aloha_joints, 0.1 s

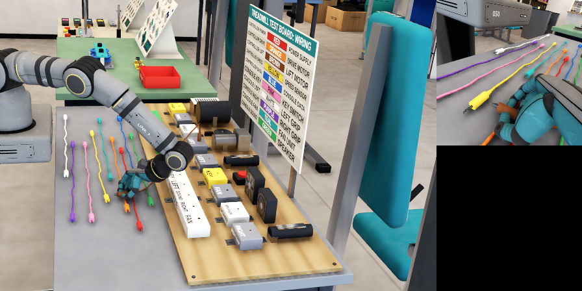R joints 39 77 13 55 -7 98 -122, 356 -206 801, -54 -16 -82, -27 96 0, 1, tips 15 28 90, 16 47 90, 6 36 57. Torso joints 578. Base. Camera 219 -1596 1542, 26 89 -38, 97 -25 7
[0.679, 1.347, 0.224, 0.957, -0.128, 1.702, -2.128, 0.01, 0.015, 0.028, 0.090, 0.016, 0.047, 0.090, 0.006, 0.036, 0.057, 0.578, 0.000, 0.000, 0.000]

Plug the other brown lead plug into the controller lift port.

[0.678, 1.346, 0.224, 0.958, -0.128, 1.702, -2.128, 0.00, 0.016, 0.039, 0.084, 0.018, 0.037, 0.086, 0.006, 0.036, 0.055, 0.578, 0.000, 0.000, 0.000]
